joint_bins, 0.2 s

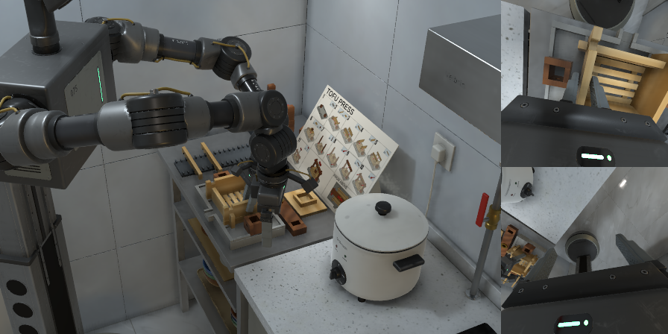R joints 111 13 -119 74 -73 26 150, 617 -177 373, 0 0 -100, 0 -100 0, 110. L joints 73 32 -106 82 -65 4 -5, 478 244 87, -21 -16 -96, -58 81 -1, 22. Torso joints 922. Base. Camera 791 -1318 1316, -16 81 -56, 98 19 0

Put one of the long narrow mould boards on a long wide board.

128 128 128 128 128 128 128 255 129 128 128 129 127 128 129 51 128 128 128 128
